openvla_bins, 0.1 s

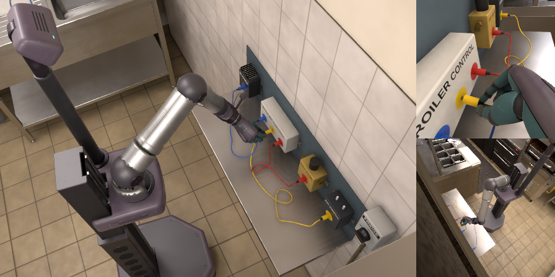R 233 -22 1696, 67 16 72, 38 76 -53, 0, tips 15 37 125, 16 57 126, 7 43 74, -10 40 66, -21 39 60. Base. Camera 1541, -9 -54 -84

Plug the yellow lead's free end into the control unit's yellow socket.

130 127 127 128 128 128 0 129 132 127 130 123 126 128 128 126 128 129 126 128 128 127 128 128 128
